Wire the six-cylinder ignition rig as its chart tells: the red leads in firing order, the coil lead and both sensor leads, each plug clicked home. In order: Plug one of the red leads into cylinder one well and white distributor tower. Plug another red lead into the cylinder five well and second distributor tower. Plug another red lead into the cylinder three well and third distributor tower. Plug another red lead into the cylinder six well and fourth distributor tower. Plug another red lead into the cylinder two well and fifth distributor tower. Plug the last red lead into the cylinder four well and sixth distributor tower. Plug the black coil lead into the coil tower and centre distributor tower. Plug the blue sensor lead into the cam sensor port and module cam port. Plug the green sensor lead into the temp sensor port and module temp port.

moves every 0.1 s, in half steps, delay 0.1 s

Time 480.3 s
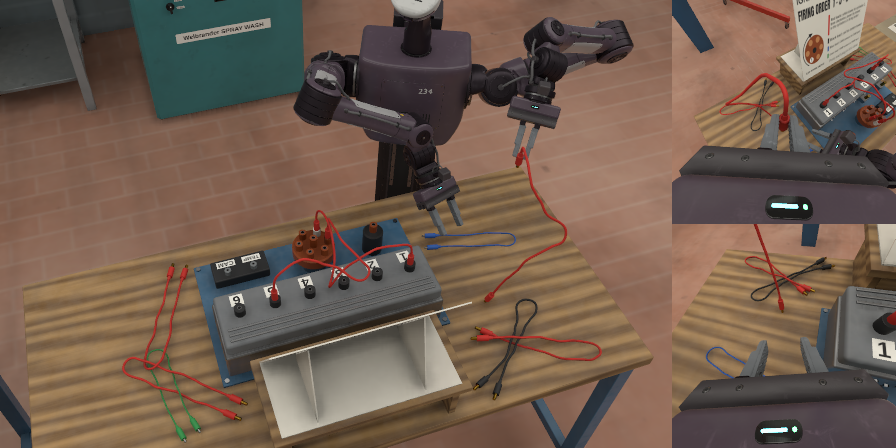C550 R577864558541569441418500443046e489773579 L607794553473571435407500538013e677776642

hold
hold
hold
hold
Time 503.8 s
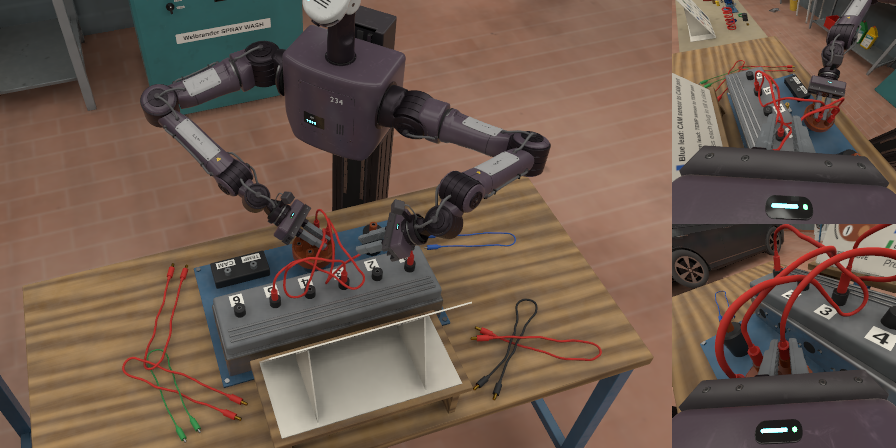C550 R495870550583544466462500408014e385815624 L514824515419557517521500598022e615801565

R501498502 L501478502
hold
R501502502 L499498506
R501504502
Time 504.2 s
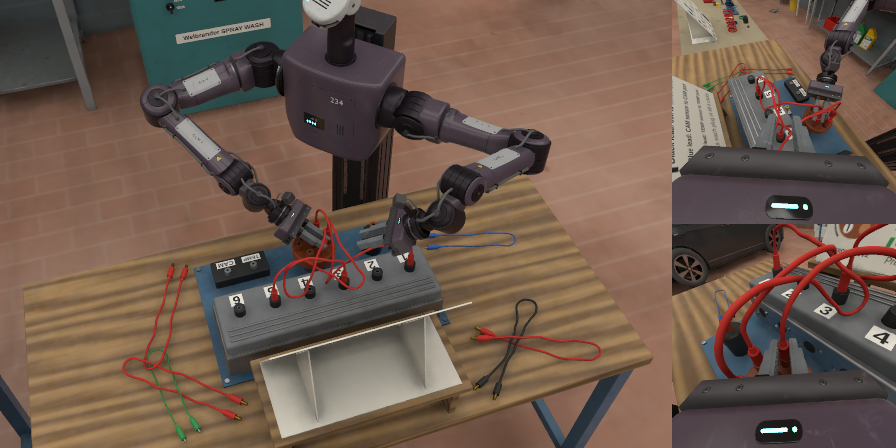C550 R495870550583545466462500408014e385814624 L514822515419557517521500598022e615800565

hold
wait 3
R500498503
hold
hold
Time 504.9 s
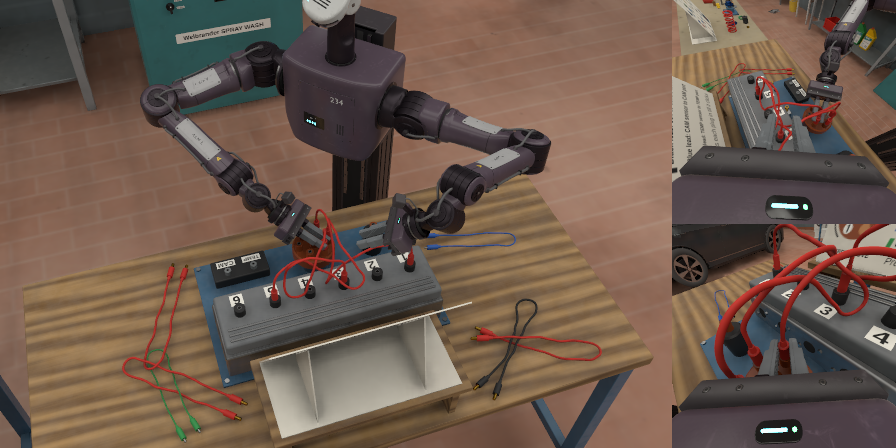C550 R495870550583545466462500408014e385814624 L514822515419557517521500598022e615800565

hold
R500498503500500500514 L499484506
R500498503500500500509 L501470504
L500460503
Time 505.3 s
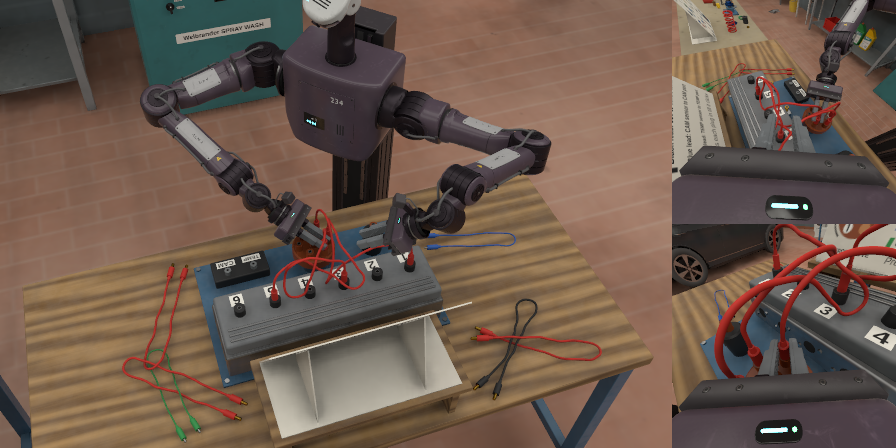C550 R495870550583545466462501408014e385814624 L514820515419557517521500598022e615798565

L500454503
R495498503 L500456503
R490496507 L501466504
R479486512 L499480506
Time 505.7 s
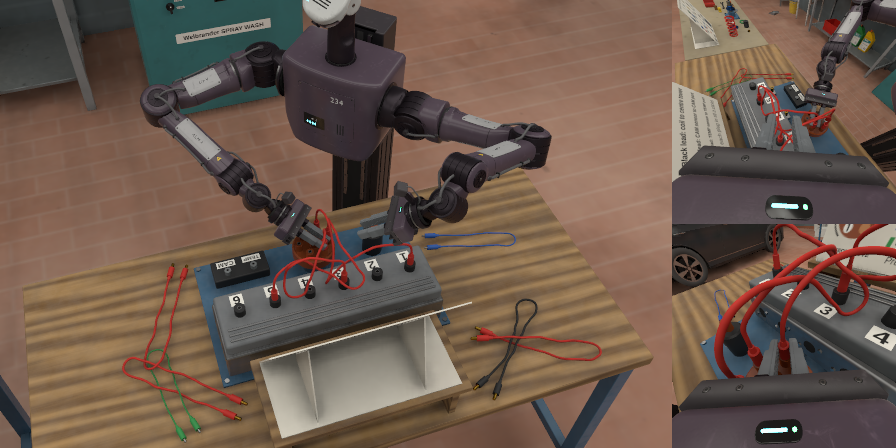C550 R495869550583545466462500408023e385814625 L514811515419557517521500598022e614793565

R471474515
R466458514
R464446515
R467430516499500498500
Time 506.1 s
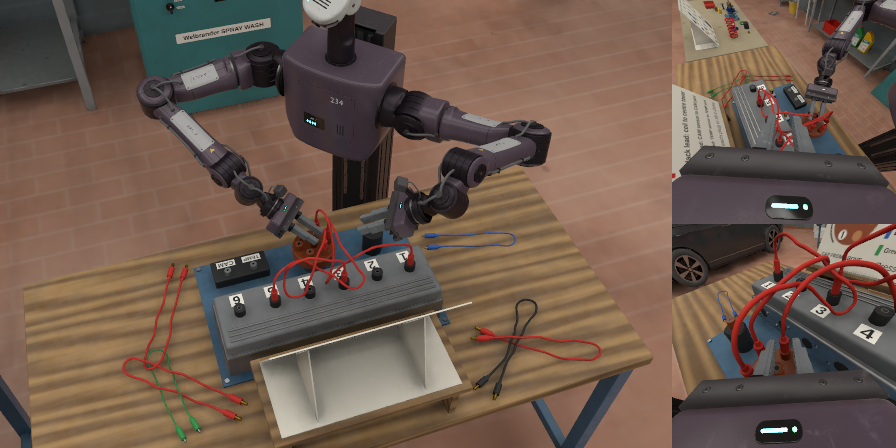C550 R488862553583545466461500408023e381809633 L514810515419557517521500598022e614793565

R470420516
R475412513501498502500
R478410510501498504500e496454525
R484410509502500506500
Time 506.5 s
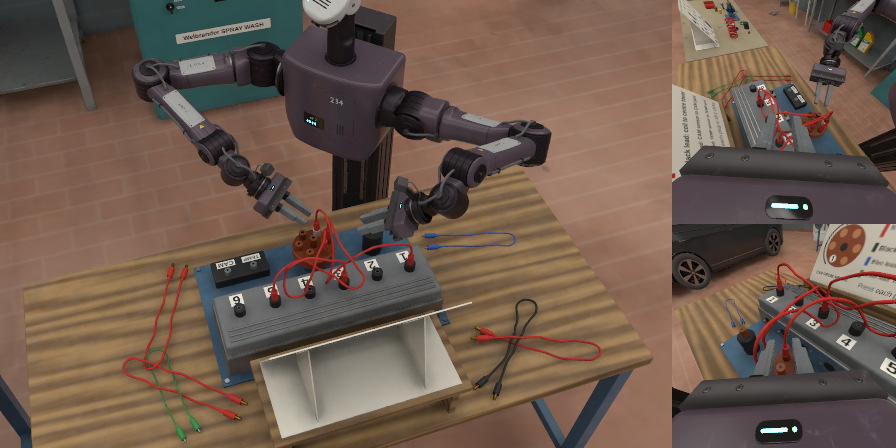C550 R482842556582545466462500408023e379801641 L514810515419557517521500598022e614793565

R490410507503500508500
R498410501504500509500
R507412495504502509500
R510420493503502508500
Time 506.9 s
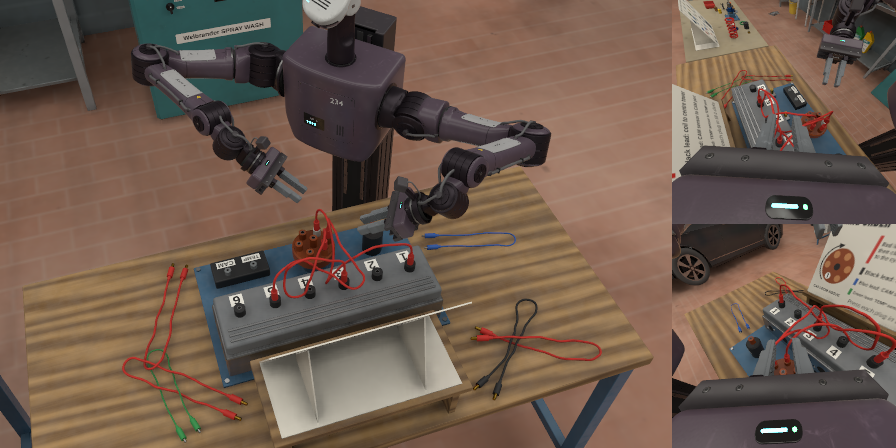C550 R481822555579552467461500408023e380791641 L514810515419557517521500598022e614793565

R510432493
R504448495501500502500e509470489
R500464497
R500480500
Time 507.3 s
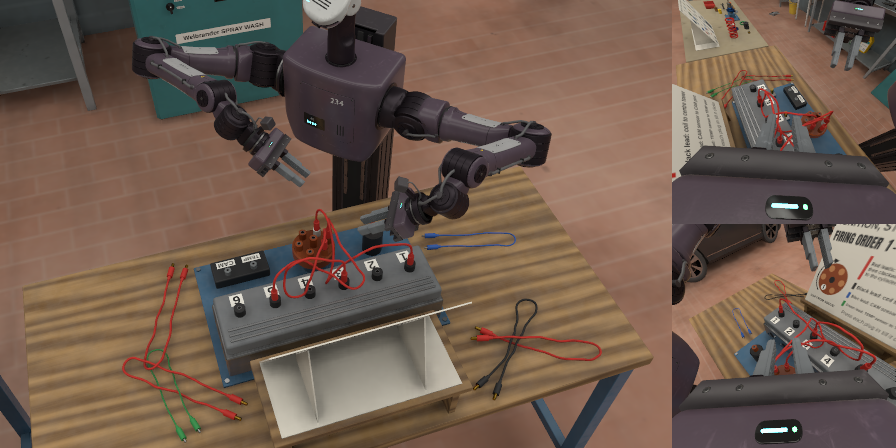C550 R482811554577554467461500408023e382785639 L514810515419557517521500598022e614793565

hold
hold
hold
B500499502
B500494506
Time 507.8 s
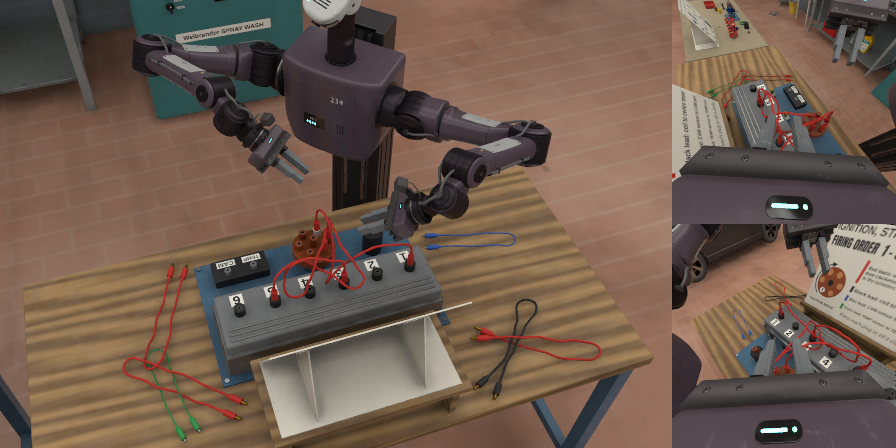C550 R482810553577554467461500408023e383785638 L514810515419557517521500598022e614793565

B500487513
B500480520
B500474527
B500468534
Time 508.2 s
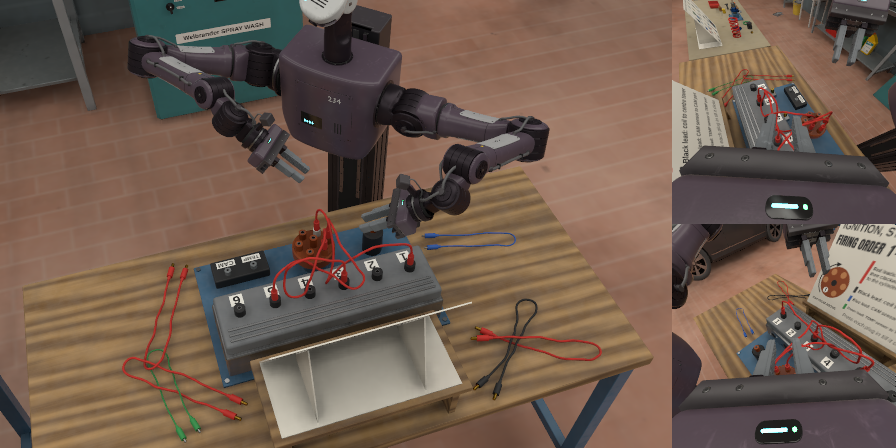C550 R481810556579554472466500406023e376785635 L515810519419557512515500599022e611793575

B500462540
R500500503 B500456545
B500451551
B501447556
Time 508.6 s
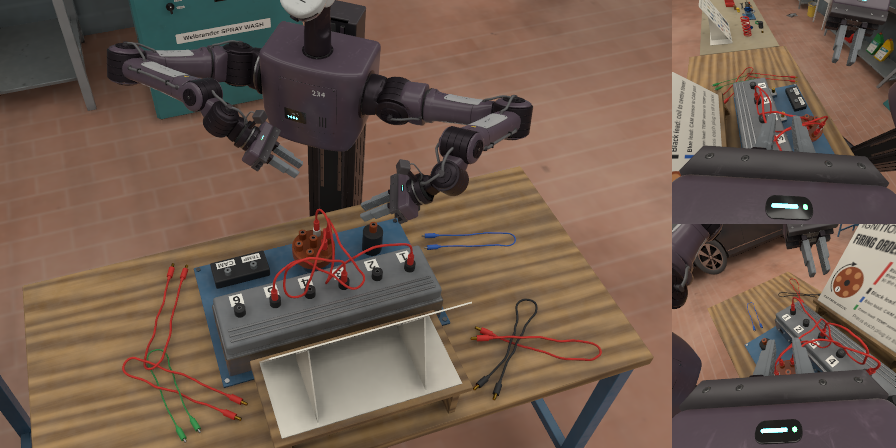C550 R477810560582554481477500403023e362785625 L516810528418557503504500600022e603793598

B502443560
B502439564
B502436567
B502433570
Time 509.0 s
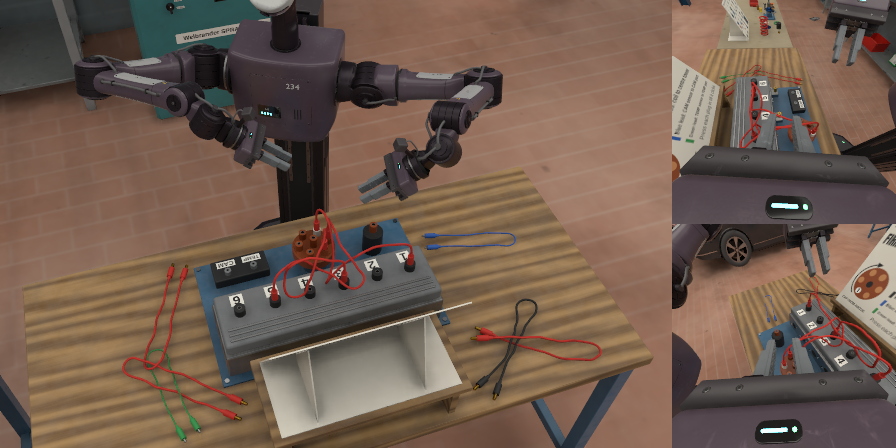C550 R470810567584554499499500400023e344785607 L514810543419557485482500598022e586793628

B502431572
B503430574
B503429575
B503429575
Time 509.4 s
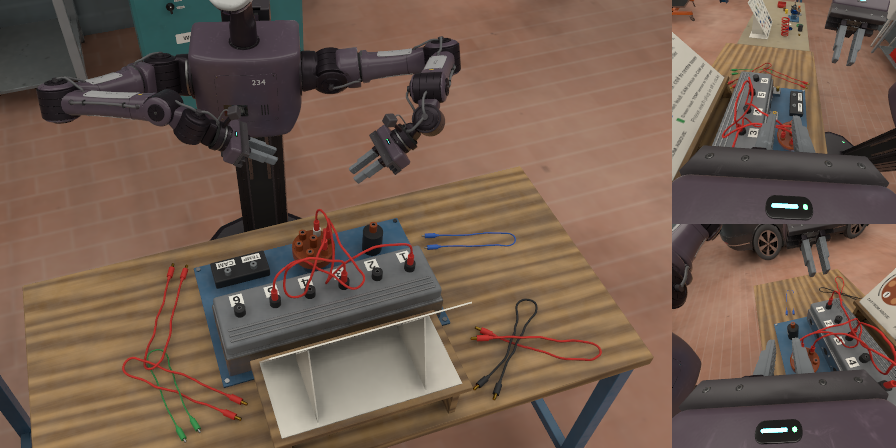C550 R460810572582554518522500402023e329785583 L509810559425557467460500592022e560793658

B502429574
B502430573
B502432571
B503435569
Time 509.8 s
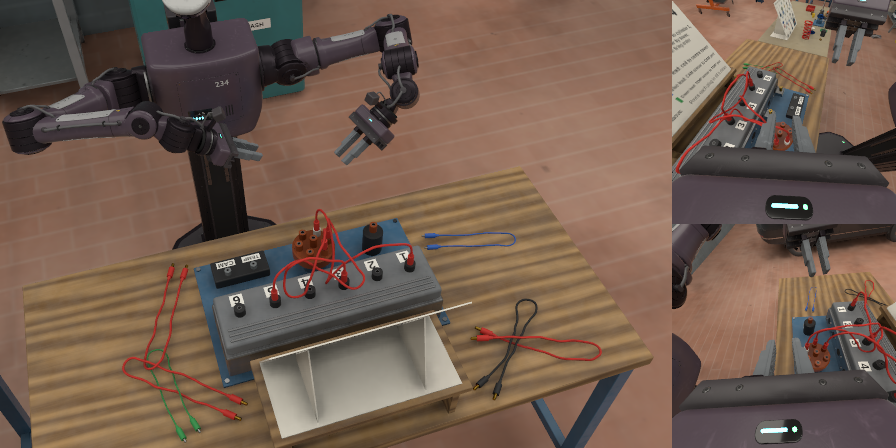C550 R451810575577554534541500409023e320785556 L501810572433557453443500582022e528793681

B502438566
B502441562
B501445557
B501449553
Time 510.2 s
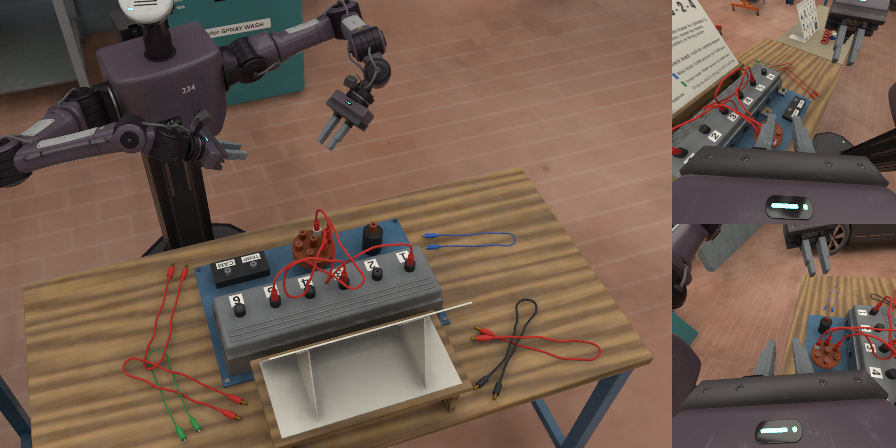C550 R441810575569554549558500418023e317785532 L491810582443557440428500569022e497793695

B500454548
B500460542
B500466536
B500471530
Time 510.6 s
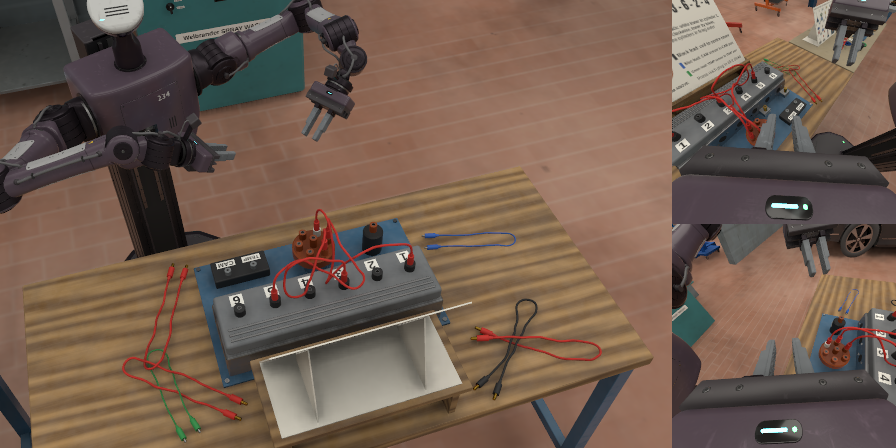C550 R434810574561554558569500427023e317785515 L482809588452557433419500558022e474793700

B500477524
B500484517
B500491510
hold
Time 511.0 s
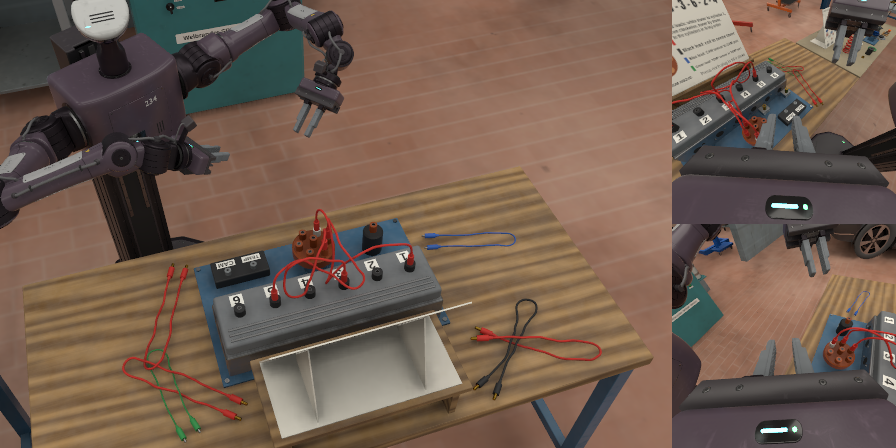C550 R431810573557554562574500432023e318785508 L478810591457557430415500552022e464793702

hold
hold
hold
hold
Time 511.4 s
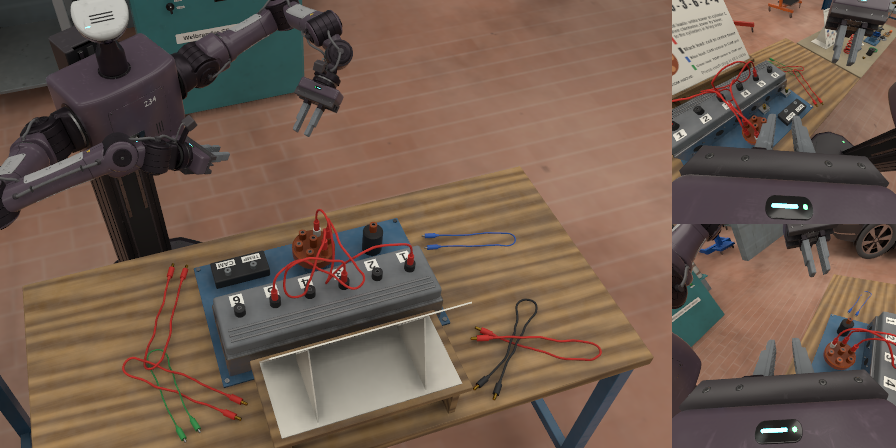C550 R432810574557554562574500432023e318785508 L479810591457557430415500552022e464793702

R494502495502506503511
R495508489505512511500
R493516483509520520500
R490524475514530527500
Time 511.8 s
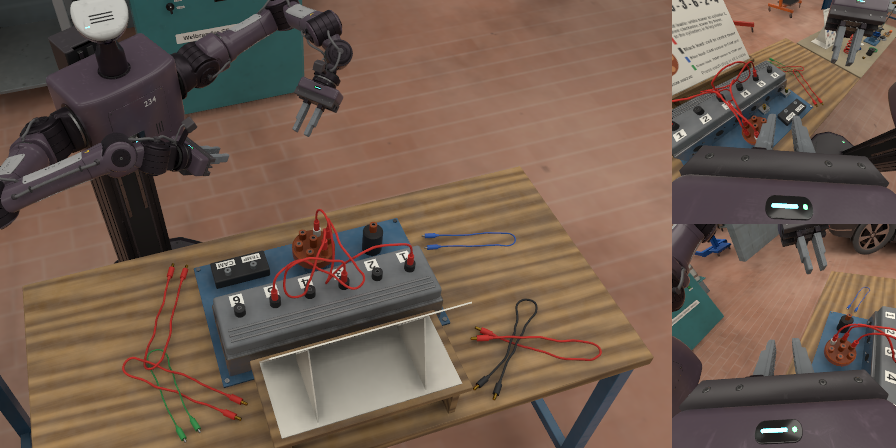C550 R431812572557556560569507428028e318785508 L479810591457557430415500552022e464793702

R487532468516538533500
R484540463518542539500
R479546463519544541500
R476550463519546541500
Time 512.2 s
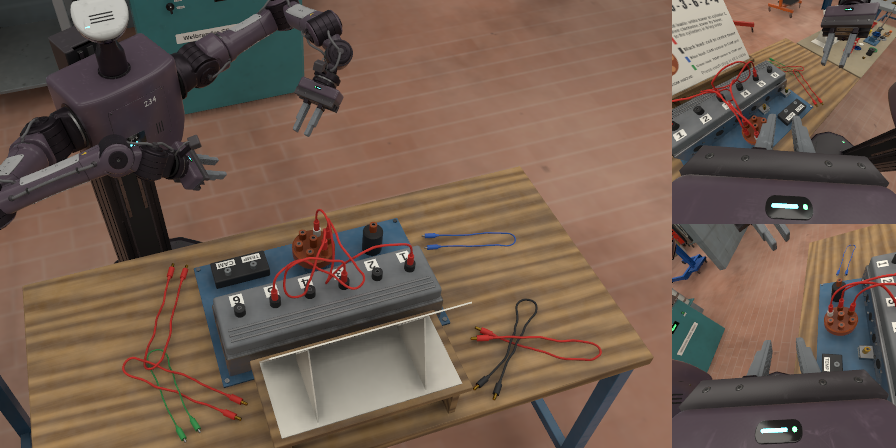C550 R428821564557565549535535413034e315786508 L479810591457557430415500552022e464793702

R473552465519546541500
R473554468519546541500
R471558469519544541500e502502499
R469558470519544541500e500502497
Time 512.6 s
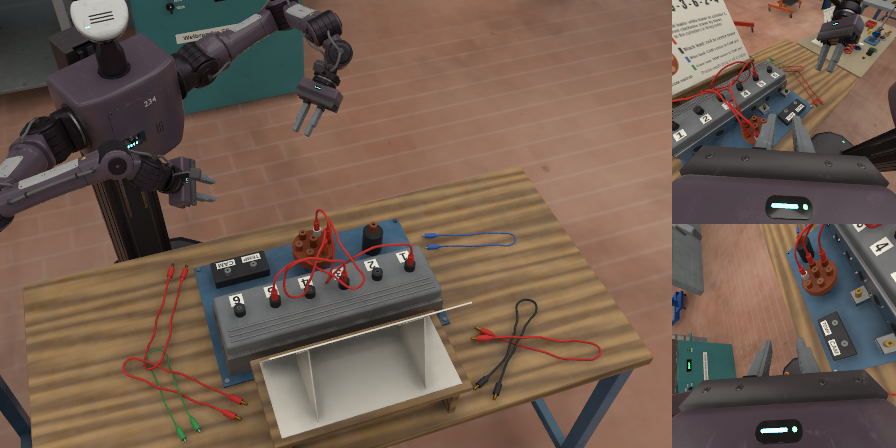C550 R423833557551576541490552415034e315788507 L479810591457557430415500552022e464793702

R466560472519546541500e503506498
R463562475519546541500
R462564478519544541500
R462564480520544539500
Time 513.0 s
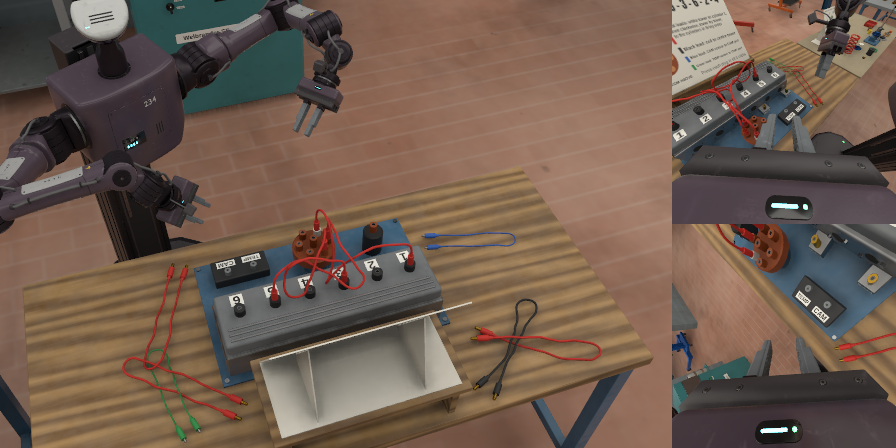C550 R416845551541583537451554432034e315790507 L479810591457557430415500552022e464793702

R461566483520544539500
R461566483520544542500
R461568486520544542500
R460568489519546541500
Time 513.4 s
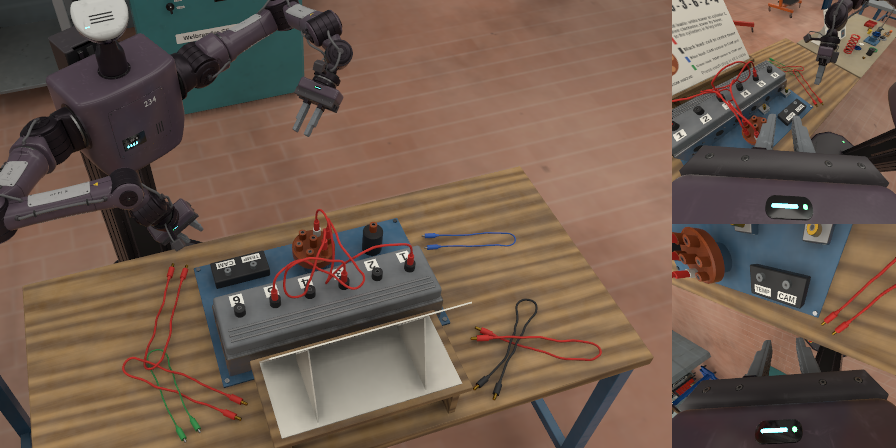C550 R407862547524588540414539467034e317795506 L479810591457557430415500552022e464793702

R460570491519546541500e510518498
R464568494518544539500e512522496
R468562496517538535500e513526498
R473554497515532531500
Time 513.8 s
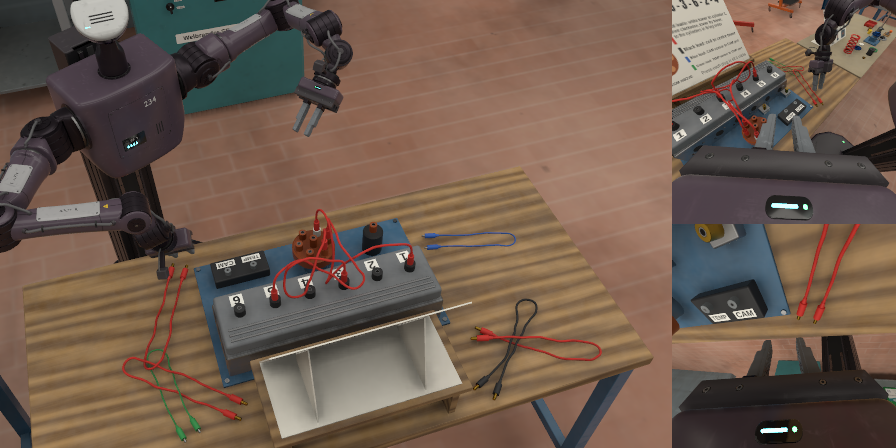C550 R400878546512588546401513502034e318801505 L479810591457557430415500552022e464793702

R481538497510524522500
R487524499506516513500
R493510500502506506500
R496502501
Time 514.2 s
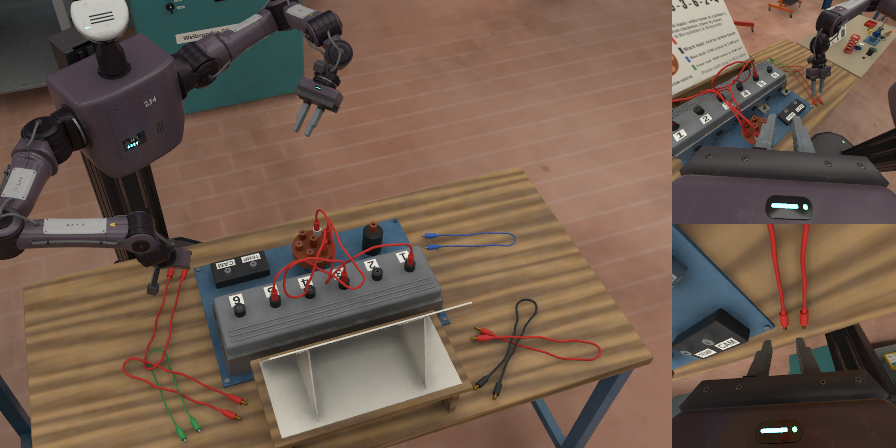C550 R397884545508586550401500515034e319804505 L479810591457557430415500552022e464793702

hold
hold
R498508501500500500495
R500520503
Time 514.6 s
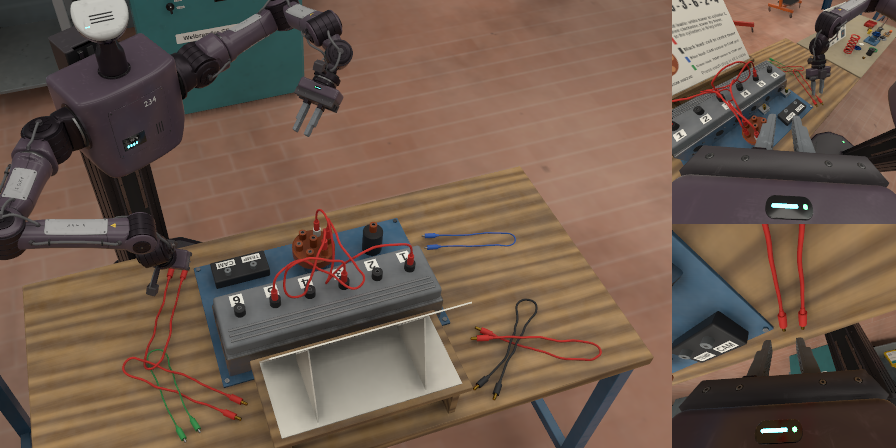C550 R397884545507586550401500515034e320804505 L479810591457557430415500552022e464793702

R499534506
R500542507
R500544507
R499540506499498498500
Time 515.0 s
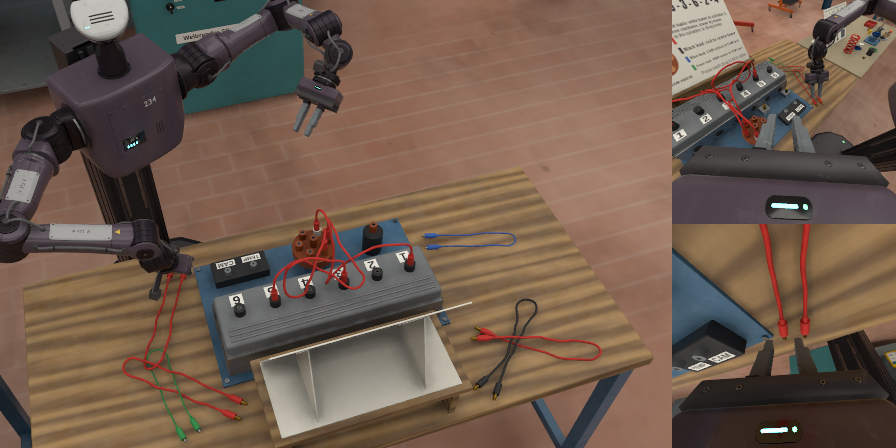C550 R398892546507586550401500515029e322808505 L479810591457557430415500552022e464793702

R499532506
R498524504
R497514502
R498508501
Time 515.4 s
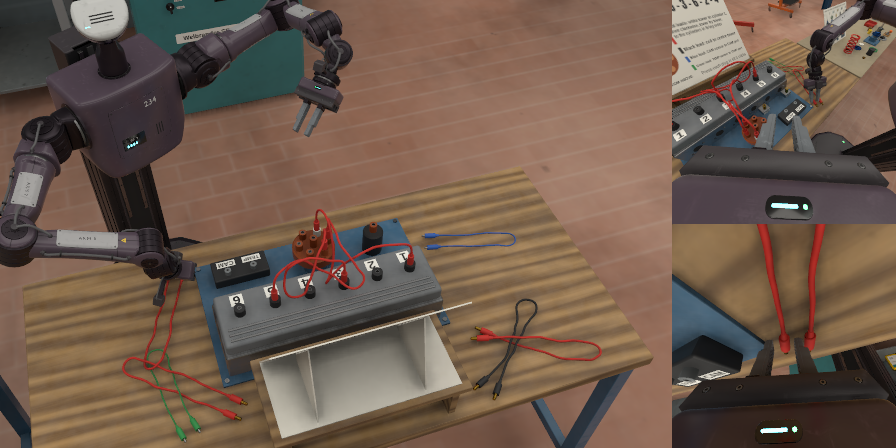C550 R398899547507586550401500514029e324810505 L479810591457557430415500552022e464793702

hold
R497500500
R497498500502500499471
hold
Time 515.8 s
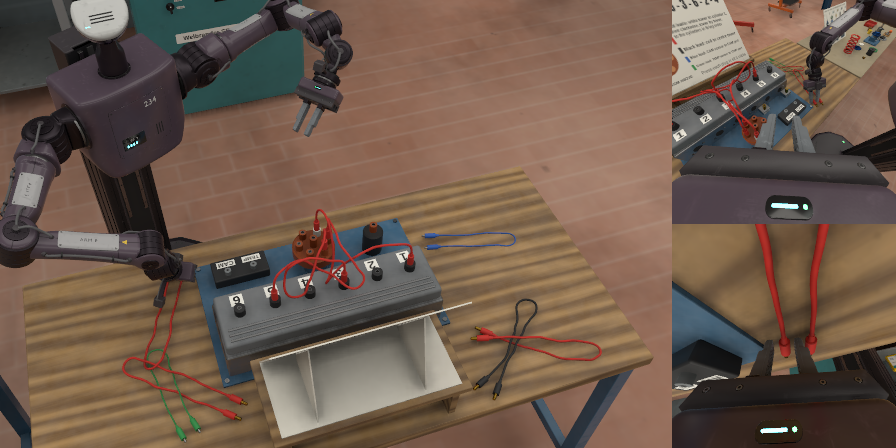C550 R398900547507586550401500514029e324811505 L479810591457557430415500552022e464793702

hold
hold
hold
hold
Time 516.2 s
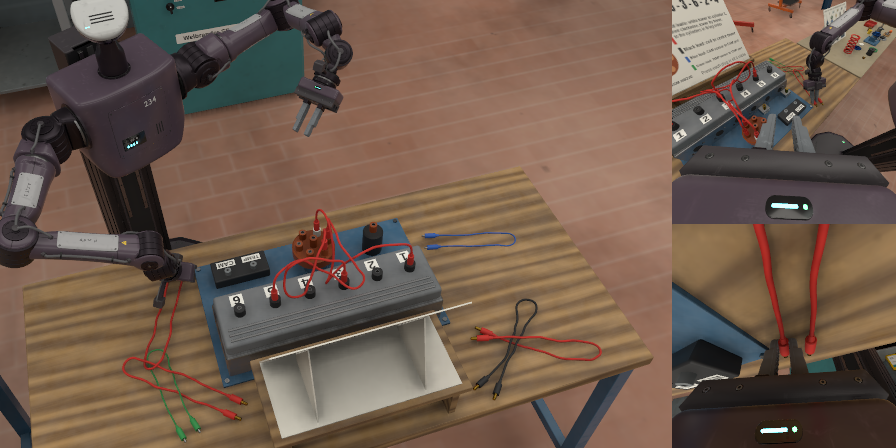C550 R398899547507586550401500514013e323811505 L479810591457557430415500552022e464793702

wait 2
R498496501 L496494501
R498486501e504482499 L496484501e500482497
R497470500e504468499 L497470502e500466497
R496458501e503458500 L497458502e500454497
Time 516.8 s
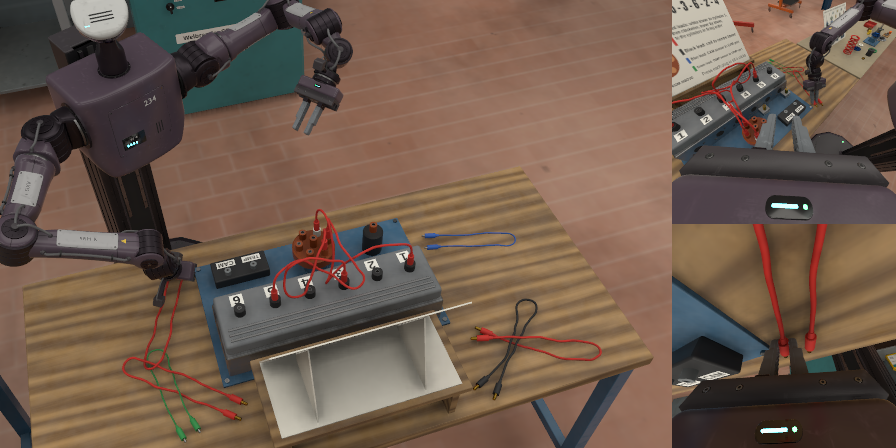C550 R398896547507586550401500514013e324807505 L479806591457557430415500552022e464790702

R496450501e502454499 L496448501e500448497
R498450501e502458499 L496450501e500448497
R498452501e503458500 L497454500e500450497
R497458500e504460499 L498458501e500454497
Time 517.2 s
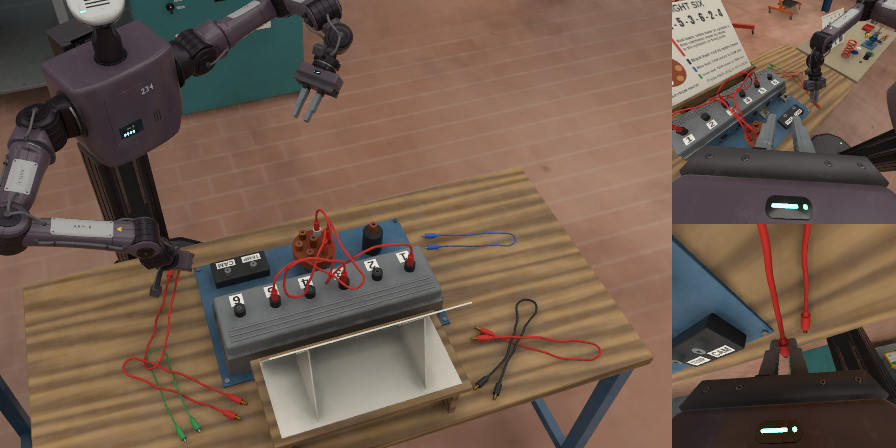C550 R398885547507586550401500514013e323797505 L479796591457557430415500552022e464780702

R497460500e504462499 L497460502e500458497
R498462501e504462499 L496462501e500458497
R498464501e504464499 L496464501e500458497
R497462500e504464499 L496460501e500458497
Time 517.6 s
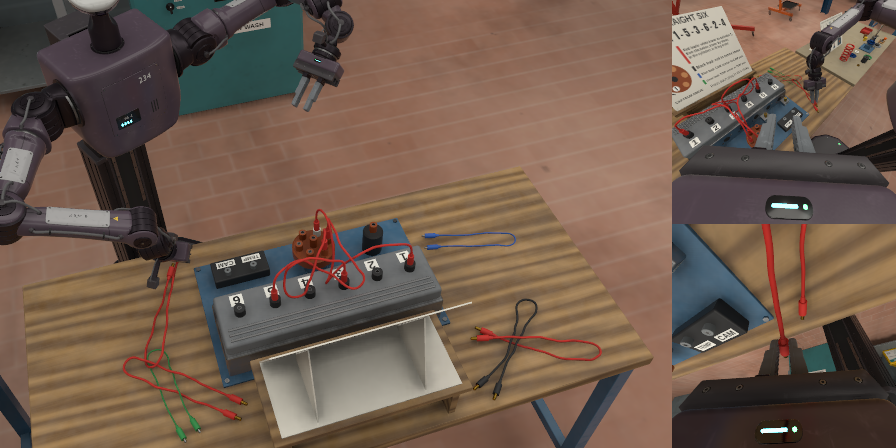C550 R398876547507586550401500514013e323789505 L479786591457557430415500552022e464771702

R497464500e504466499 L497462502e500460497
R498466501e504466499 L497466502e500462497
R498472501e506470501 L496474501e502466499
Re507480500 L496486501e502476499
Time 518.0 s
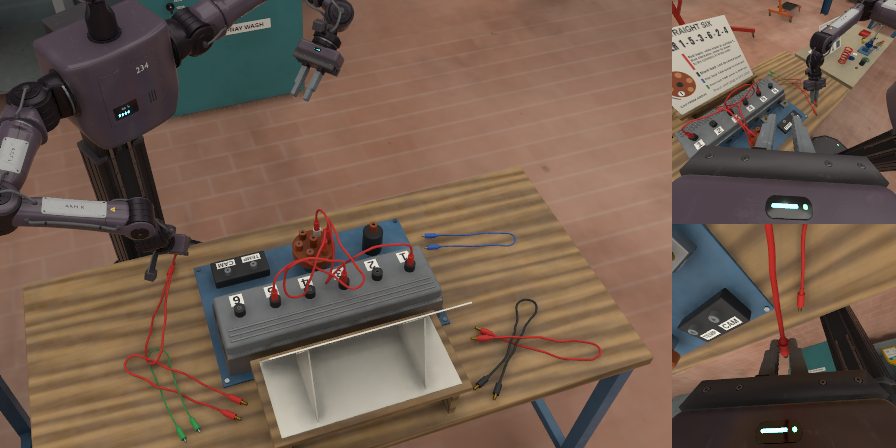C550 R398870547507586550401500514013e323781505 L479780591457557430415500552022e464764702

hold
hold
hold
hold
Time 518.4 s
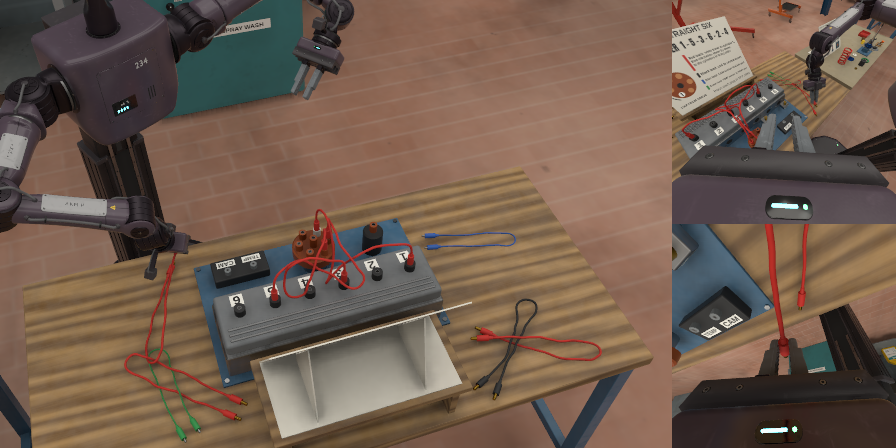C550 R398870547507586550401500514013e324780505 L479780591457557430415500552022e464763702

L489486508
L483474517
L472458529
L460442540
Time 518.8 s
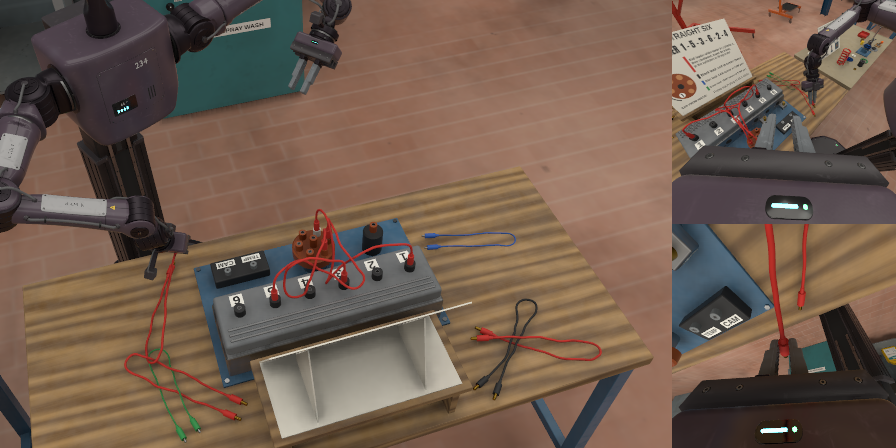C550 R398870547507586550401500514013e324780505 L476775595457557430415500552022e464765703

L451428549
L446422552
L455436544
R497498500 L467454530
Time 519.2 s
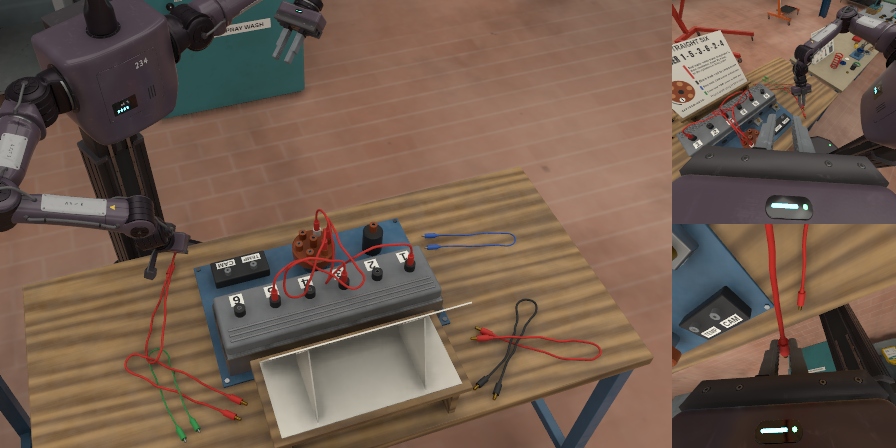C550 R398870547508586550401500514013e324780505 L466760605458557429414501552022e462767705

L476464524
L477466523
L473462524
L465452534
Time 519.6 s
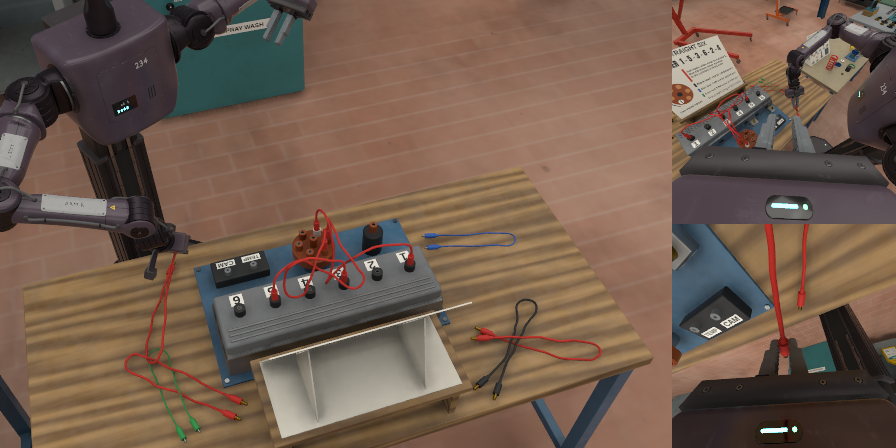C550 R398870547507586550401500514013e324780505 L461751611457557430415500552022e460763707

L461446539
L466454531e463462524
L477470519e469472519
L489486508
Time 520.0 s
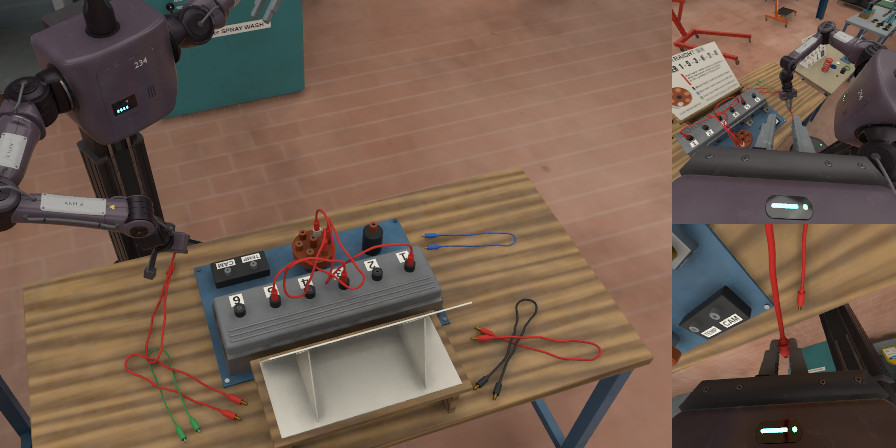C550 R398869547508586550401501514013e324780505 L455743617457557429415501552022e453756712

L497496502
hold
hold
hold
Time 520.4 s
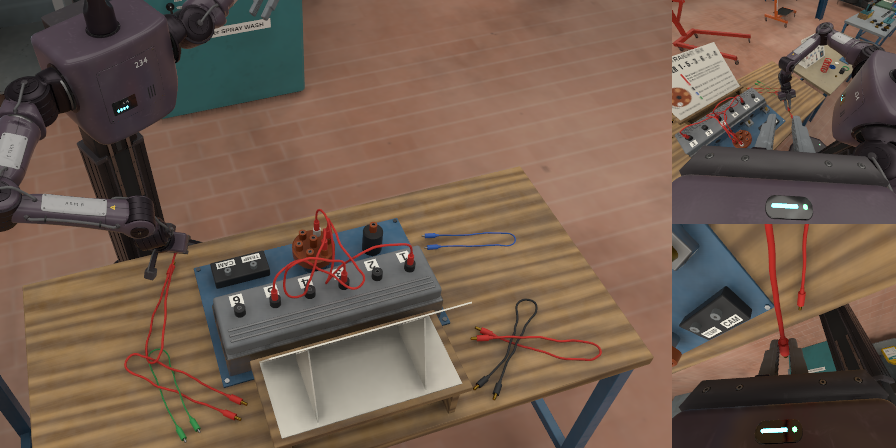C550 R398870547507586550401500514013e324780505 L455742617457557430415500552022e452756712

hold
L494498502
hold
hold
hold
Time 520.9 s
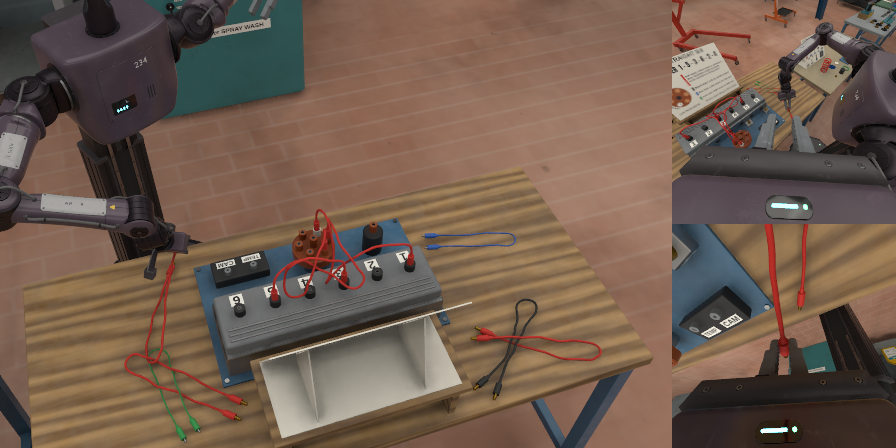C550 R398869547507586550401500514013e324780505 L455742617457557430415500552022e452756712

hold
R500498503 B500500498
R502498503 B500500496
R505500504500498500500 B500500494
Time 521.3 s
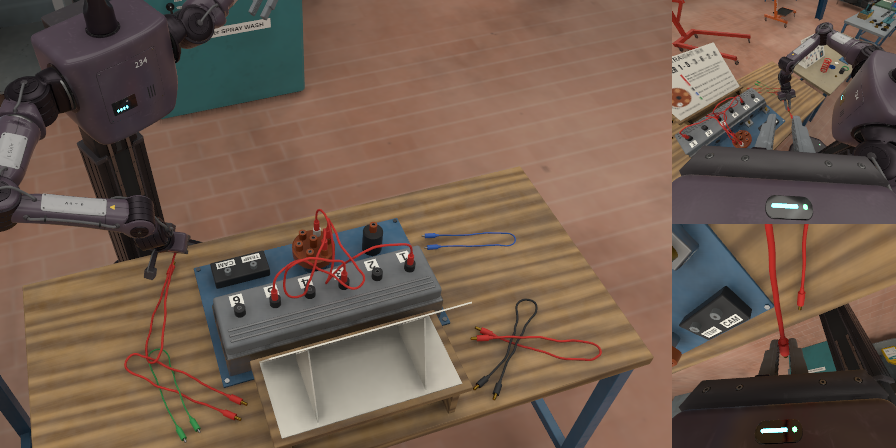C550 R398869547508586550401500515013e324780505 L455742617457557430415500553022e453756712

R506500505500496500500 B500500492
R510498508500496500500 B500500490
R511498509500496500500 B500500488
R511498509500494500500 B500500487
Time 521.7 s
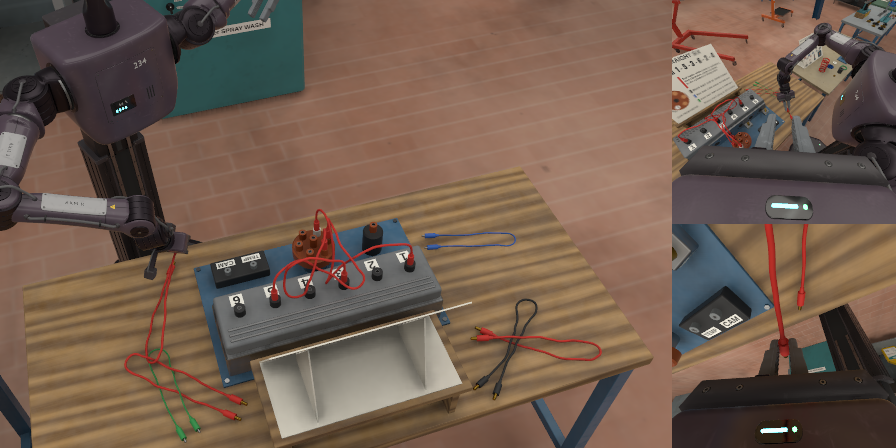C550 R398869547507586550401500514013e324780506 L454742614455557431417500555022e455756709

R514498510499494498500 B500500485
R517498510499494498500 B500500483
R519500513500492500500 B500500482
R521500512500492500500 B500500481
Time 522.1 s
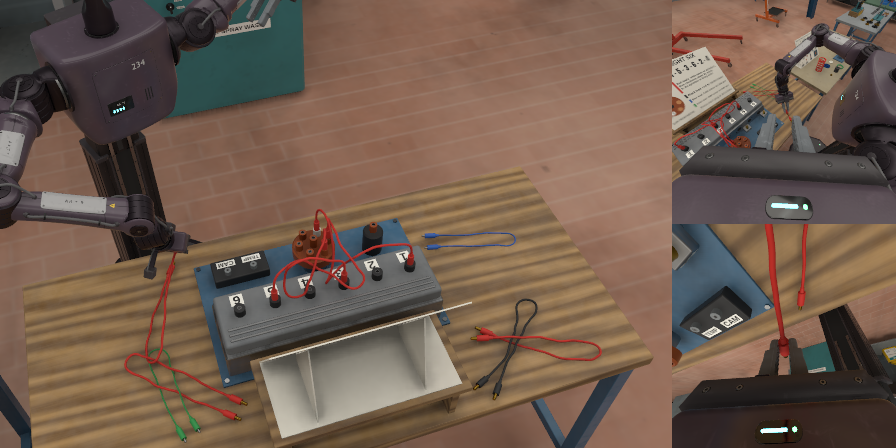C550 R398869547508586550401500514013e324781508 L454742609452557433419500559022e459756703

R522498514500492500500 B500500480
R522498514500492500500 B500500478
R522498514499492498500 B500500478
R523498516499490498500 B500500477
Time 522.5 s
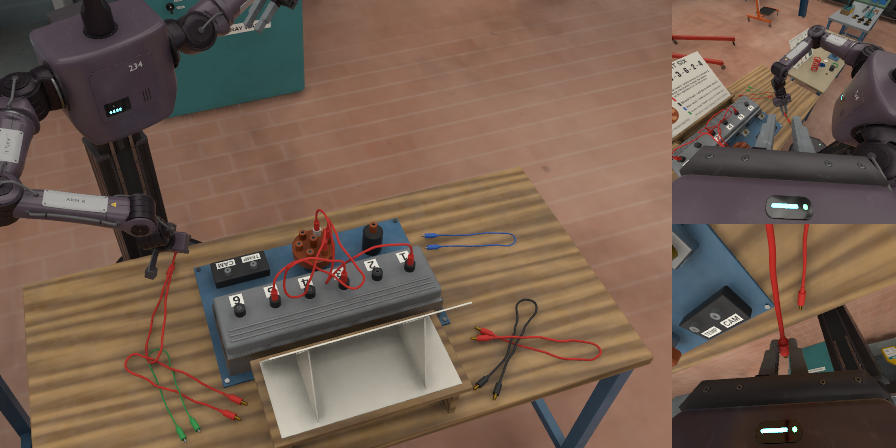C550 R398869547507586550401500514013e323781510 L452742603448557437423500564022e463756696

R523500516500490500500 B500500477
R524500517500490500500 B500500477
R524498517500492500500 B500500476
R524498517500492500500 B500500476
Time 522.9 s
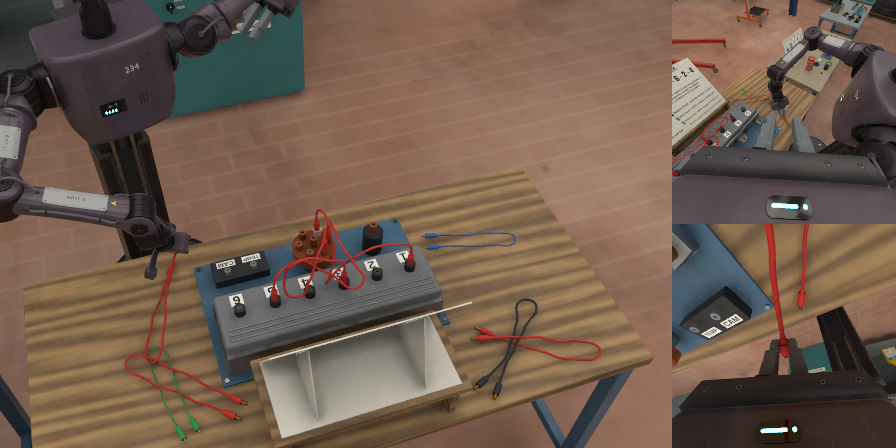C550 R398870547507586550401500514013e323781513 L450742596443557440428500569022e468756688

R523498516500490500500 B500500477
R523498516499490498500 B500500478
R523498516499492498500 B500500478
R522500514500492500500 B500500478
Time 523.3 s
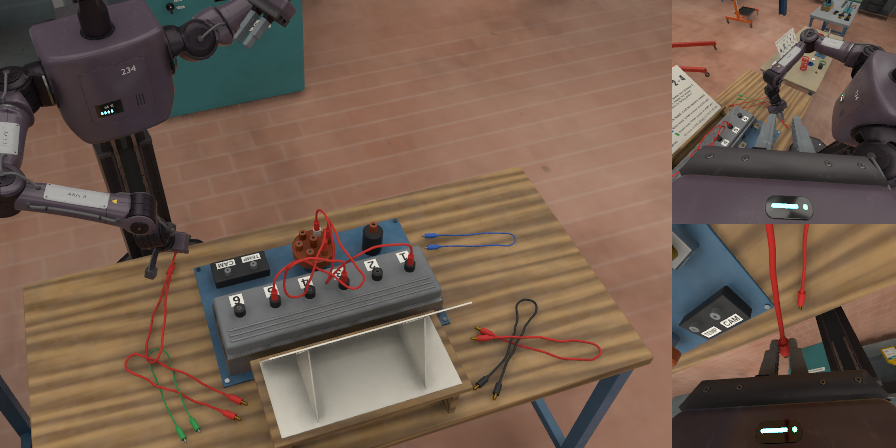C550 R398869547508586550401501514013e323781517 L447742588439557445434500575022e471756680

R519500513500492500500 B500500479
R519498513500492500500 B500500481
R518498512500494500500 B500500482
R516498513500494500500 B500500483
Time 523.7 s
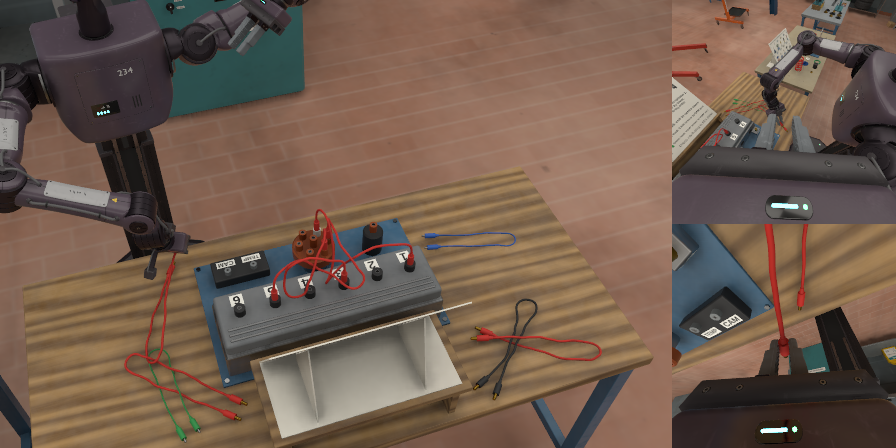C550 R398869547507586550401500514013e323781520 L444742583436557449438500578022e474756673

R514498512499494498500 B500500485
R514498510499494498500 B500500487
R511498509500496500500 B500500488
R507498507500496500500 B500500490
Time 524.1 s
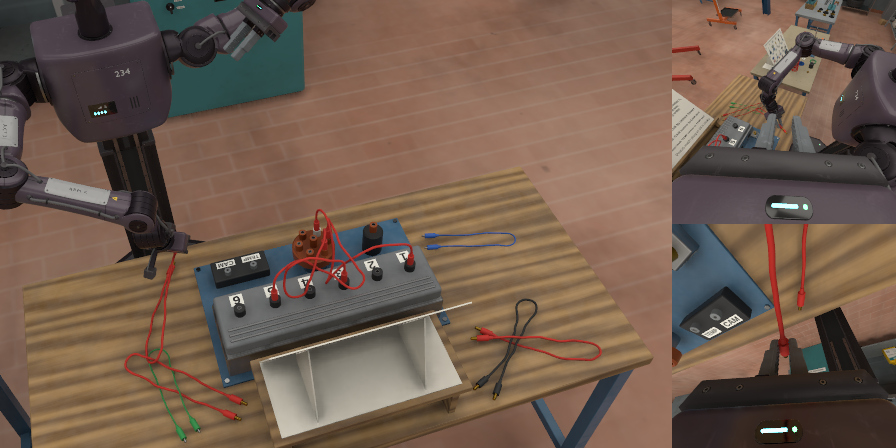C550 R398869547507586550401500515013e323781522 L442742579433557452442500581022e476756667

R506498505 B500500492
R505498504500498500500 B500500494
R502498503500498500500 B500500496
hold
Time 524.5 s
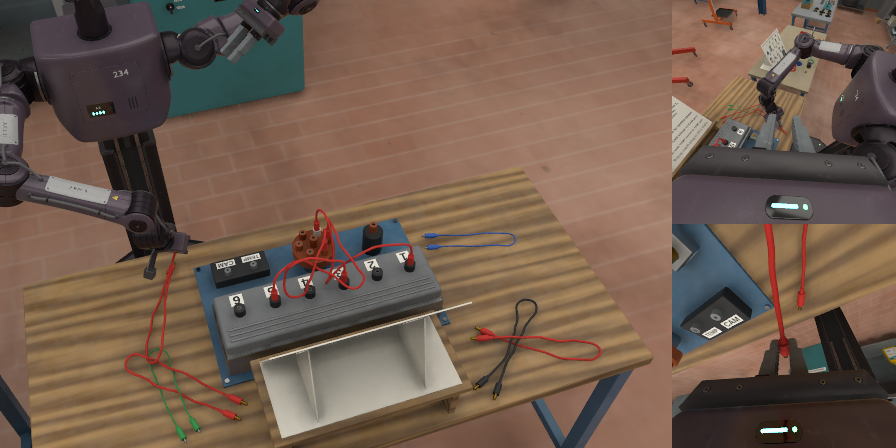C550 R398869547507586550401500514013e323781523 L441742577432557453443500582022e477756665

R498500504
hold
R497498502
hold
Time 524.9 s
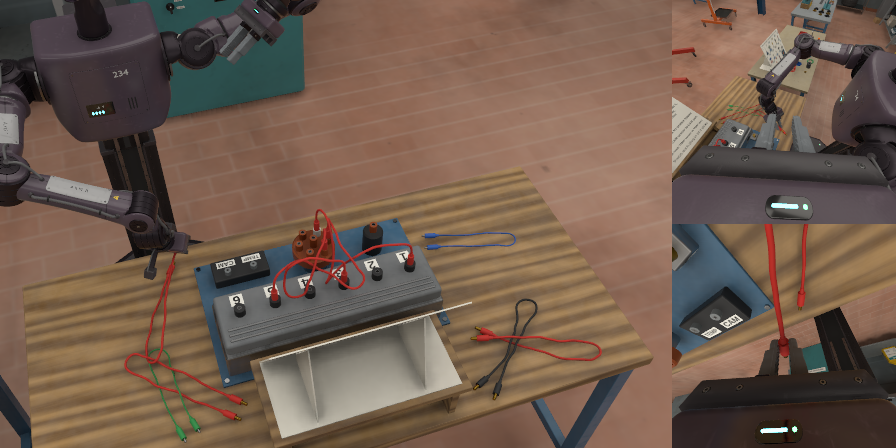C550 R398870547507586550401500514013e323781523 L441742577432557453443500582022e477756665

hold
R497496500 L496498501500500500523
R494486495499496496500 L491496494
R489470488496492491500 L484498487500500497500
